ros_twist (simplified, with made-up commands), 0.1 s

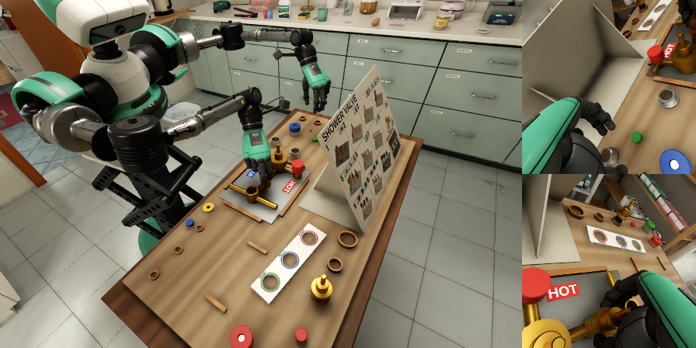R 518 -30 74, 1 1 -100, 48 -88 0, 30, tips 14 23 124, 24 68 126, 6 68 125, -10 42 56, -22 41 51. L 596 272 145, 0 0 -100, -70 71 0, 47, tips 15 -15 124, 23 -77 125, 6 -78 125, -10 -40 66, -21 -39 59. Base. Camera 738 -545 604, -30 66 -69, 94 34 -8

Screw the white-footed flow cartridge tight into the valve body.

right_twist: {linear: {x: -0.002, y: 0.005, z: 0.003}, angular: {x: -0.03, y: -0.03, z: -0.37}}
right_gripper: {position: 0.016}
right_thumb: {thumb_x: 0.000, thumb_y: 0.000, thumb_z: 0.000}
right_index: {index_x: 0.000, index_y: 0.000, index_z: 0.000}
right_middle: {middle_x: 0.000, middle_y: 0.000, middle_z: 0.000}
right_ring: {ring_x: -0.009, ring_y: 0.011, ring_z: -0.009}
right_little: {little_x: 0.000, little_y: 0.000, little_z: 0.000}
left_twist: {linear: {x: 0.000, y: 0.000, z: 0.000}, angular: {x: 0.00, y: 0.00, z: 0.00}}
left_gripper: {position: 0.047}
left_thumb: {thumb_x: 0.000, thumb_y: 0.000, thumb_z: 0.000}
left_index: {index_x: 0.000, index_y: 0.000, index_z: 0.000}
left_middle: {middle_x: 0.000, middle_y: 0.000, middle_z: 0.000}
left_ring: {ring_x: 0.000, ring_y: 0.000, ring_z: 0.000}
left_little: {little_x: 0.000, little_y: 0.000, little_z: 0.000}
cmd_vel: {linear: {x: 0.000, y: 0.000}, angular: {z: 0.00}}
